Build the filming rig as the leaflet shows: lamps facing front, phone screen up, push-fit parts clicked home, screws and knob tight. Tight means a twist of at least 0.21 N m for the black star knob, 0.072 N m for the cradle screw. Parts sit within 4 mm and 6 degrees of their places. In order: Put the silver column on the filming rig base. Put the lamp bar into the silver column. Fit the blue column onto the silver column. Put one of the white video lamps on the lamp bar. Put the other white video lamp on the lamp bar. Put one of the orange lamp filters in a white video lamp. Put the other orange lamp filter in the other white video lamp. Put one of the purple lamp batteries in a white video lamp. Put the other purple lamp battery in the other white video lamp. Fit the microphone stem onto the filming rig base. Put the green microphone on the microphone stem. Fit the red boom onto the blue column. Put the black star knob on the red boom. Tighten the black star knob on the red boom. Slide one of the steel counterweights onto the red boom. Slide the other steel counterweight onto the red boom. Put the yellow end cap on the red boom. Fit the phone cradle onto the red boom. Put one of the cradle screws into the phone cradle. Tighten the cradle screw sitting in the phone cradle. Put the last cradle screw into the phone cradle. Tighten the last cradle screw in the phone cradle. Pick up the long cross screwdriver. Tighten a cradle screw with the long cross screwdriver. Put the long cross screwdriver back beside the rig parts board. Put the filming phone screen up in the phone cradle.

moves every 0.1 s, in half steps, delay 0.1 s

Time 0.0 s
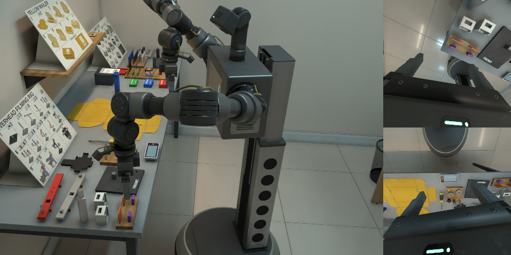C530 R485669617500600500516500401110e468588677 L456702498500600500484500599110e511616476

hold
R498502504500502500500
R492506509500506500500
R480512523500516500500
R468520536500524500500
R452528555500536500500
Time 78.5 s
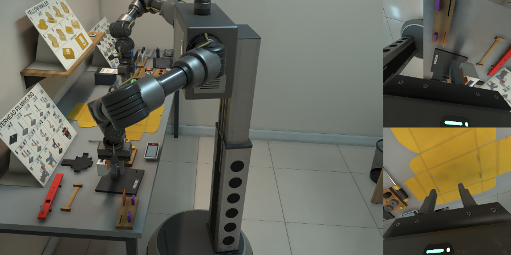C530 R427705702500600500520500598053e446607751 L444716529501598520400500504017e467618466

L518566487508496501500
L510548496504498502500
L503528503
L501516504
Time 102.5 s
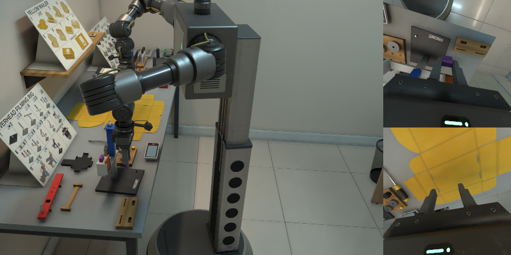C530 R427705701500600500521500598053e446606751 L447704549500600500495500400025e440611494

L476434622500508500500e435416636
L469446623500508500500e451432630
L465454621502506499500e467456614
L460464609502506499500
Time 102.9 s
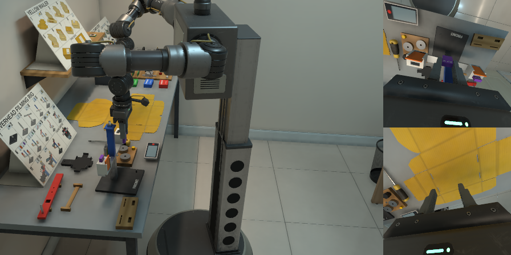C530 R427705702500600500520500598053e446606751 L442693573500600500490500400025e429597520

L462478591
L468492567500504500500
L478504545
L490510525
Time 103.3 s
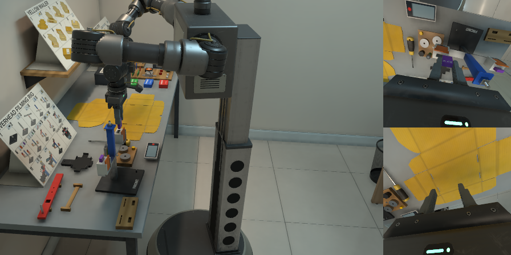C530 R427705702500600500520500598053e446606751 L436691587501600499487499401025e427596533

L496510511
L498506501
hold
hold
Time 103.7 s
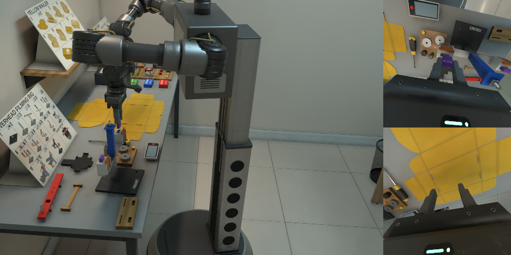C530 R427705701500600500520500598053e446606751 L435692588500600500487500401025e427597535

L502500499
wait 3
L497506503
L494514508
L492524509
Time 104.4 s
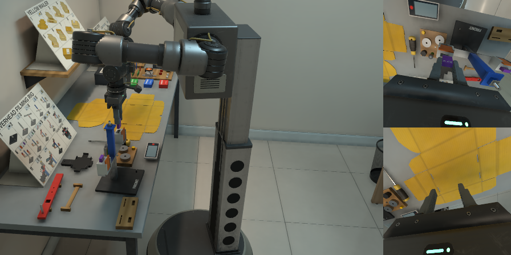C530 R427705701500600500521500598053e446606751 L435693589500600500487500401025e426598535

L494528508
L497524503
L498516501
L500510500
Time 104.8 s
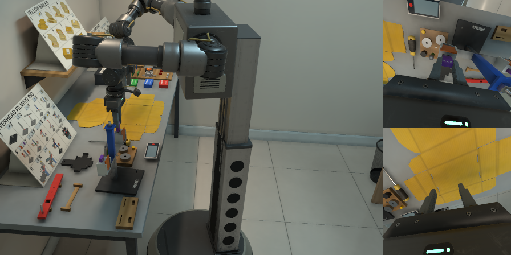C530 R427705702500600500520500598053e446606751 L434698590501600500487500401025e426602536

L502506499
L502504499
hold
hold
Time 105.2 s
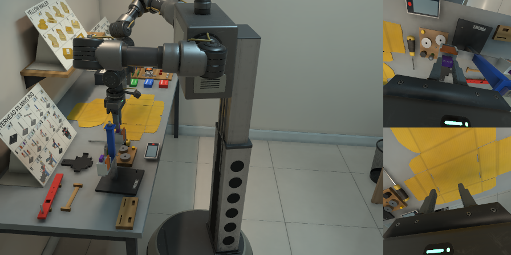C530 R427705702500600500520500598053e446606751 L434699590500600500487500401025e426603536

hold
L500506500
L500514500
L500522500
L500524500
